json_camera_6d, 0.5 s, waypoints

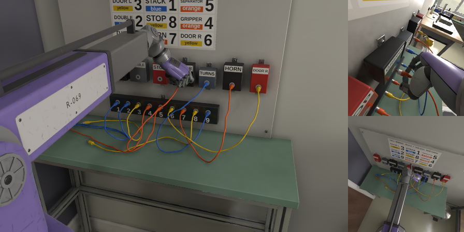R 23 -113 1077, 2 69 72, 96 19 -20, 0, tips 18 36 104, 20 59 104, 7 32 70, -8 29 64, -17 31 56. Base. Camera 1367, -1 -91 -42
{"arm": {"position": [0.023, -0.113, 1.077], "rotation": [0.274, -0.695, 0.665, 0.962, 0.186, -0.202], "gripper": 0.000, "thumb": [0.018, 0.036, 0.104], "index": [0.020, 0.059, 0.104], "middle": [0.007, 0.032, 0.070], "ring": [-0.008, 0.029, 0.064], "little": [-0.017, 0.031, 0.056]}, "base": [0.000, 0.000, 0.000]}

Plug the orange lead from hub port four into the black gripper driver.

{"arm": {"position": [0.026, -0.117, 1.084], "rotation": [0.274, -0.695, 0.664, 0.962, 0.186, -0.202], "gripper": 0.000, "thumb": [0.018, 0.042, 0.101], "index": [0.021, 0.051, 0.100], "middle": [0.007, 0.032, 0.069], "ring": [-0.008, 0.029, 0.063], "little": [-0.016, 0.031, 0.057]}, "base": [0.000, 0.000, 0.000]}
